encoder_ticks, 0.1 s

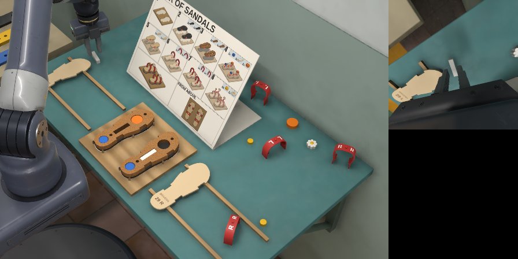R joints -40 53 71 0 55 -37, 469 343 39, 0 0 -100, 97 -22 0, 22. Torso joints 481. Base. Camera -179 -897 1176, 44 50 -75, 76 -65 0
1593,2653,2861,2046,2678,1628,22,481,0,0,2048

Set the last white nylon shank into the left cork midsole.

1594,2662,2862,2046,2668,1627,22,481,0,0,2048
